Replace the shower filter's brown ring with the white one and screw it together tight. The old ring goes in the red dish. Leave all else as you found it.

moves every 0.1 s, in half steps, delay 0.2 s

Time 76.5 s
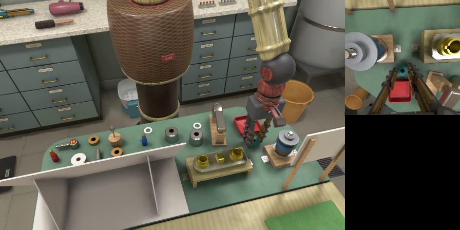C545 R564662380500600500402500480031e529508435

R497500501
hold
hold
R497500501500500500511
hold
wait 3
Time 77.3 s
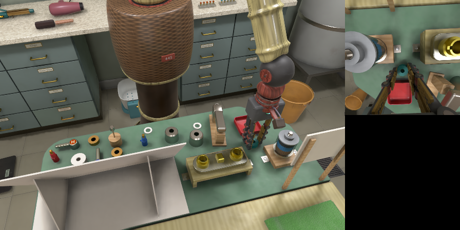C545 R564663380500600500402500480031e530509434

hold
hold
hold
R496486503
R497470501
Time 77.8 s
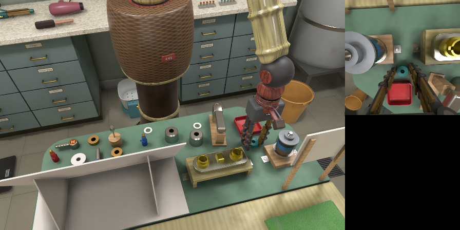C545 R564663380500600500402500480042e530509434

R497444501
R497414501
R500392500500506500531
R503384499500516500500
R507396495500542500500
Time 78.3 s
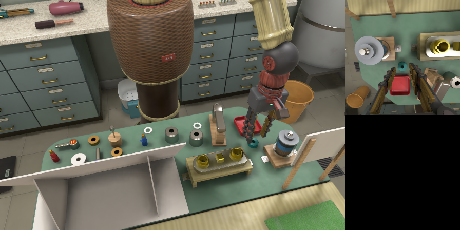C545 R564651380500600500402500480042e528502437

R515414487501574498500
R521438484503598499500
R524458483503608499500
R524472483502612501500
R524482483500614500500
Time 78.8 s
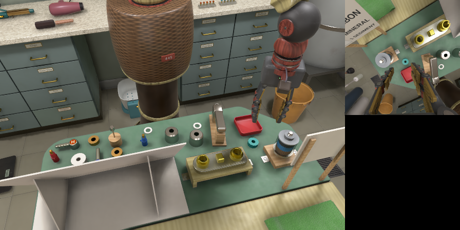C545 R568630377500600500406500534058e525489443

R524486483500612500500
R523492485498612499500
R523494485498612499500
R521498484501612498500
R522502482501612498500
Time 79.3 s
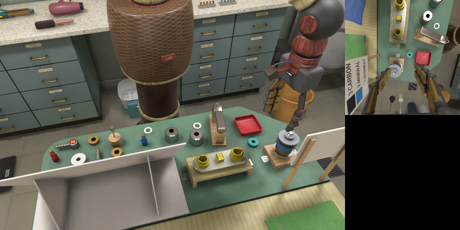C545 R574627373500600500476500597073e528491442

R522506482500612500500
R523516485498606499500
R520526485498596499500
R513542491499570497500
R504560495501536498500
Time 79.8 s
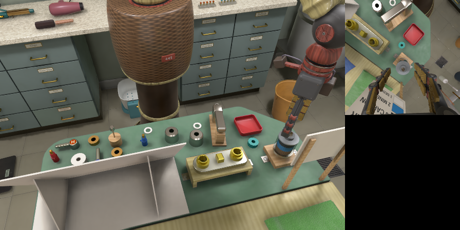C545 R581630368499600500565500576073e531497439

R497562501
R497550501498502499500
R499526502498500499479
R498510504
hold
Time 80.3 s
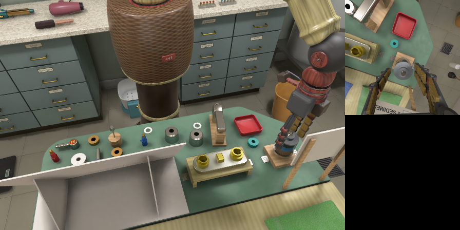C545 R582643367500600500582500558073e534507435

hold
hold
hold
hold
hold
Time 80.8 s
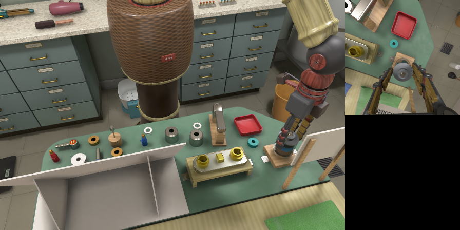C545 R582644367500600500581500558061e535508435

hold
R497496501500500500495
hold
hold
hold
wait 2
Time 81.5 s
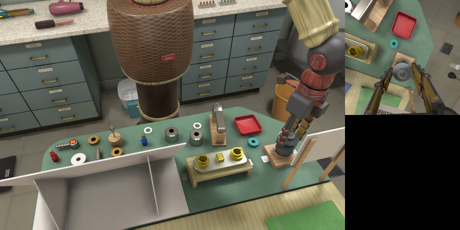C545 R583644367500600501581500558055e535508435

R495478502
R495456502
R497426501498500499500
R496410503
R496402503
R497410505
R501430516502502501500
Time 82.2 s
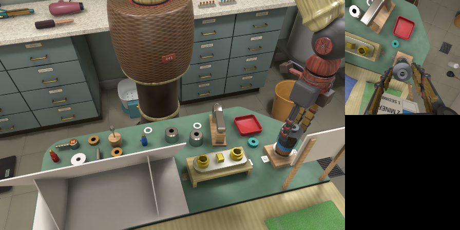C545 R582635367500600500581500558055e533500438

R507452532502506501500
R511478563502510501500
R518496587500514500500
R519518594500514500500
R516540581500512500500
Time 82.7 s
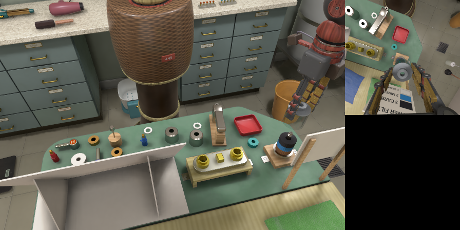C545 R584618373500600500583500555055e531489444

R510570561503508499500
R505594540503506499500
R501608521
R500608509
R498590504
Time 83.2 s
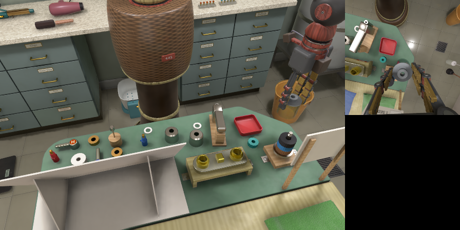C545 R588631391499600500588500547055e536491450

R496566503
R496542503
R496528503
R497512501
hold
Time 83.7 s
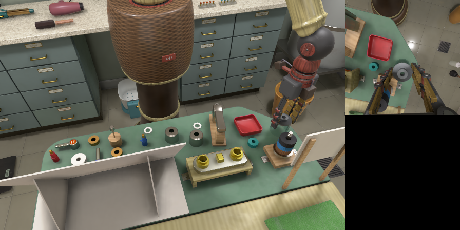C545 R588653392500600501589500547055e541504445

R497502501
hold
hold
R497502501498500499510
Re512508490
hold
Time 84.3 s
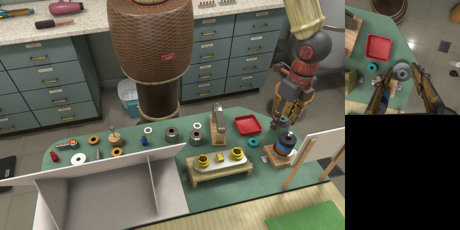C545 R588654392500600500589500547055e542506444

hold
hold
R496494503500500500500
R496486503
R496472503
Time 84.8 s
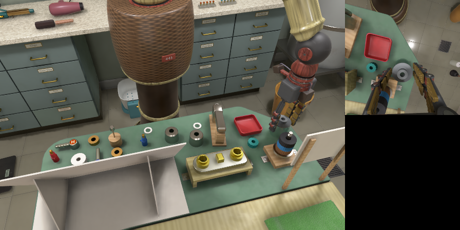C545 R588655392500600500589500547066e542506444

R497448501
R497422501
R496404494500500500496
R494400484500498500500
R489414468500496500500
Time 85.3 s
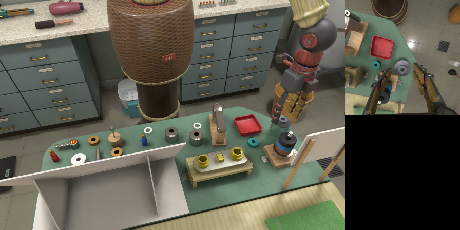C545 R588647392500600500588500547066e540499446

R485434453502492501500
R481458435502490501500
R479478419500488500500
R476498417500488500500
R479512430500488500500
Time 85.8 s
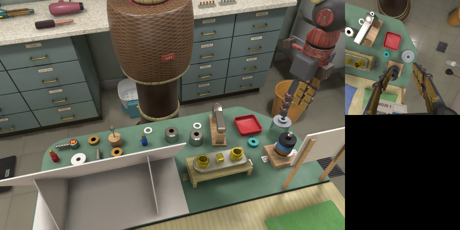C545 R586628381500600500586500552062e534491446

R485530453497492501500
R492546476497496501500
R495560493
R496566498498498499500
R497562501
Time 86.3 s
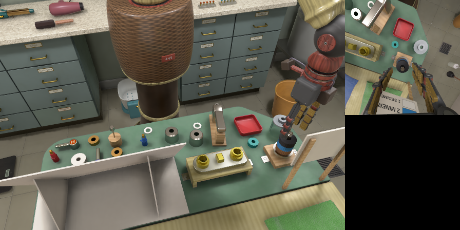C545 R582635367499600501582500558062e533501437

R497548501
R497526501
R496508503
hold
hold
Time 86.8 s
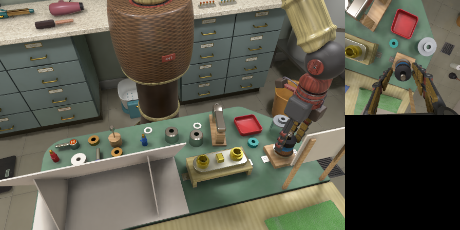C545 R582648367500600500581500558062e535510434

R497496501500500500479
hold
hold
hold
hold
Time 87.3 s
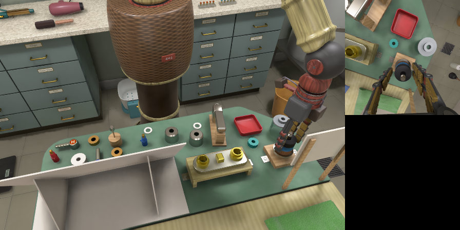C545 R582648367500600500581500558061e535510434

hold
hold
hold
hold
R497496501500500500495
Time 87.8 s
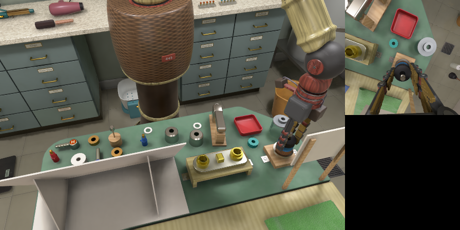C545 R582648367500600500581500558045e535510434

hold
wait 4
R496480503
R496458503
R497428501
R495412502
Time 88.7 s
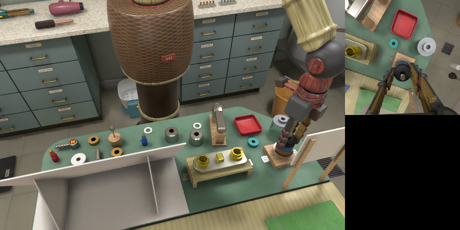C545 R583646367500600500581500558044e535510434

R494414504
R487428505500502500500
R470452512500506500500
R449466522500510500500
R422484537502512501500
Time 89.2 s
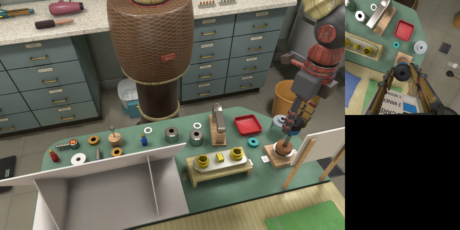C545 R581628368500600499582500558044e532498439

R402490546502516501500
R391496551502518501500
R391496551500520500500
R391496549500520500500
R391498549502520501500
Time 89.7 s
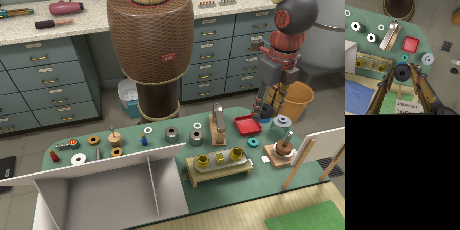C545 R560625377500600500588500547044e521485444

R391498551502518501500
R391498551502518501500
R389496550501518503500
R390498549501518503500
R392502548501518503500
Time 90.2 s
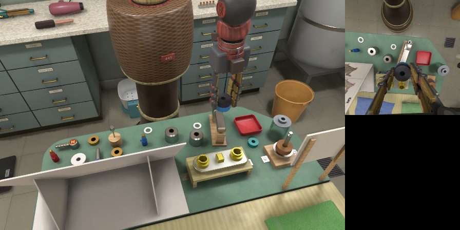C545 R533625390501600500595499531044e507474450

R399510548502518501500
R411526541502516501500
R428546534499512502500
R448574524499508502500
R466594515499506502500
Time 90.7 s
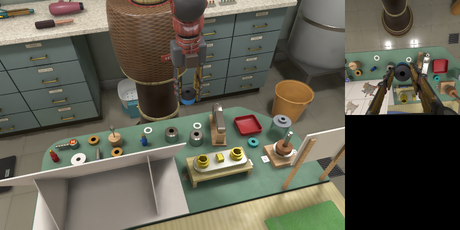C545 R508629401501600500599499517044e495469454

R482608509
R494606504
R498588504
R499564502
R499540502
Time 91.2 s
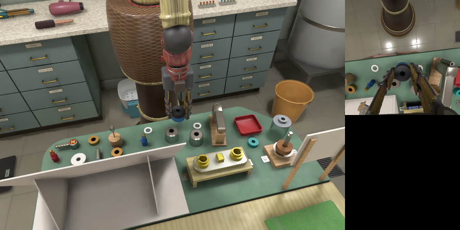C545 R502654404500600501599500513044e494484441

R498526504
R499512502
hold
hold
R499504502500500500511
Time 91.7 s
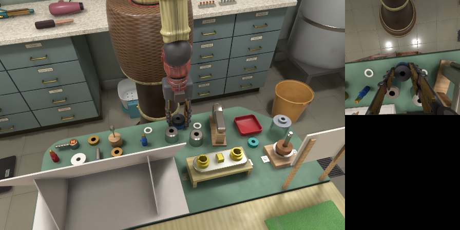C545 R502662404500600500599500513044e495493436

hold
hold
hold
hold
hold
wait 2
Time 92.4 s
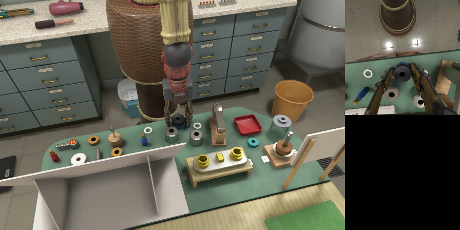C545 R502663404500600500599500513056e495494436

R499488502
R500472500
R500446500
R499418502
R499396502500500500507
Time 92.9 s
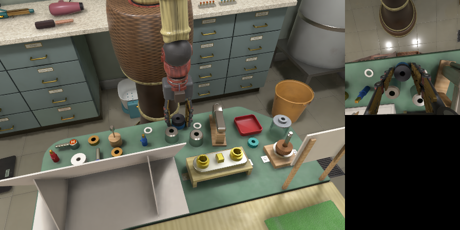C545 R502661404500600500599500513055e495492437

R503386499
R513394495503498499500
R528410487503494499500
R548432479502492501500
R566452470502490501500
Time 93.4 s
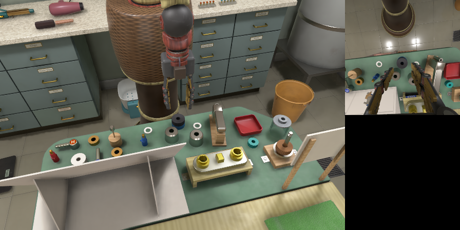C545 R503637404500600499599500514056e493474450

R583472462500486500500
R593488459500482500500
R599496457500482500500
R602496456501482498500
R601496453499482497500
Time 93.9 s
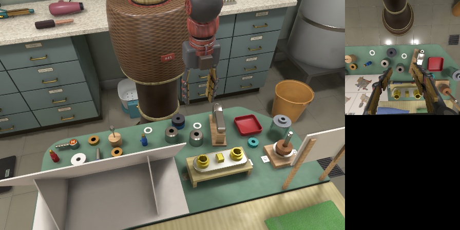C545 R521627395499600500597501524062e500471453

R601496453499482497500
R601496453499482497500
R602496454499482497500
R601496453499482497500
R600496455498482499500
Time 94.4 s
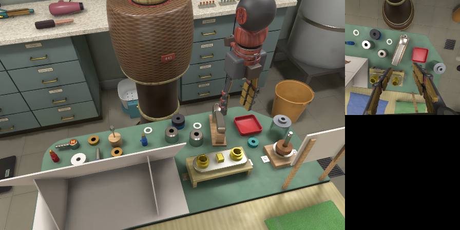C545 R547627383499600500592501539062e514480447

R598498454498482499500
R597500456499482497500
R583510462499484497500
R562522473499488497500
R535540484
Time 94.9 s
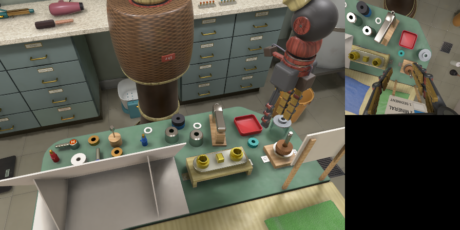C545 R573627371499600500585501553062e527492441

R515556492498498499500
R501570498
R497578501
R495570502
R496552503
